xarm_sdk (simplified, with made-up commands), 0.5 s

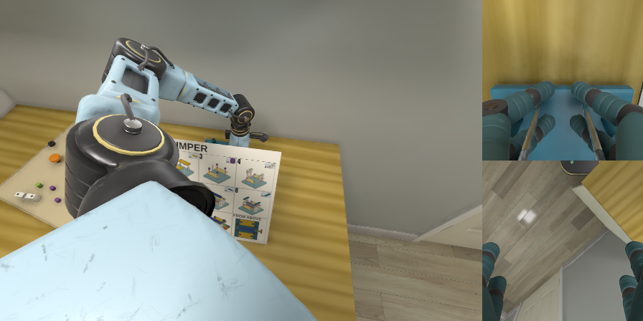R 430 -198 504, 0 0 -100, 0 100 0, 112, tips 19 -66 131, 19 66 131, -19 66 131, -19 -66 131. L 388 476 42, 0 0 -100, -71 -70 0, 14, tips 19 15 131, 19 -15 131, -19 -15 131, -19 15 131. Base. Head 54 54. Camera 96 61 723, 34 47 -81, 81 -58 0
right.set_servo_cartesian([430.1, -198.5, 503.7, -179.9, -0.1, -180.0])
right.set_gripper_position(850)
right.move_thumb(18.6, -65.9, 131.2)
right.move_index(18.6, 65.7, 131.2)
right.move_middle(-18.6, 65.7, 131.2)
right.move_ring(-18.6, -65.7, 131.2)
left.set_servo_cartesian([387.8, 476.4, 42.0, 179.9, 0.1, -45.2])
left.set_gripper_position(109)
left.move_thumb(18.6, 15.4, 131.3)
left.move_index(18.6, -15.1, 131.2)
left.move_middle(-18.6, -15.1, 131.2)
left.move_ring(-18.6, 15.2, 131.2)
base.move(0.0, 0.0, 0.0)
head.move(54.5, 54.3)

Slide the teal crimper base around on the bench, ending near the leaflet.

right.set_servo_cartesian([426.6, -197.2, 505.1, -179.9, -0.1, -180.0])
left.set_servo_cartesian([434.0, 437.4, 42.8, 180.0, -0.2, -45.3])
left.set_gripper_position(107)
left.move_index(18.6, -15.1, 130.9)
left.move_middle(-18.6, -15.1, 130.9)
left.move_ring(-18.6, 15.2, 130.9)
base.move(-0.3, 0.3, 0.2)
